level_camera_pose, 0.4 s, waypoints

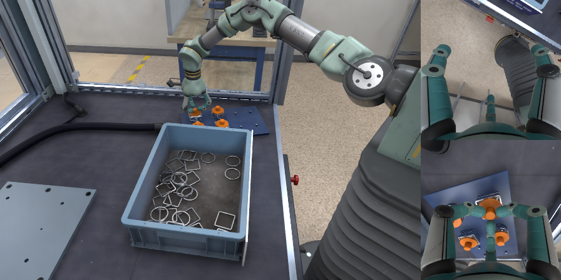R -66 648 934, 0 100 0, 59 0 81, 22, tips 0 -19 132, 16 9 132, -17 10 132. L 302 326 22, 0 100 0, -74 0 68, 142, tips 0 82 147, 71 -41 147, -71 -41 147. Base. Camera 703, 0 65 76, 100 0 0
R483662484500600500559500581022t500500500i500500500m500500500 L575581255500600500426500568142t500500500i500500500m500500500 B500500500

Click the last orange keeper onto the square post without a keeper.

R487640484500600500559500581076t500470515i527516514m472516514 L576581255500600500426500568142
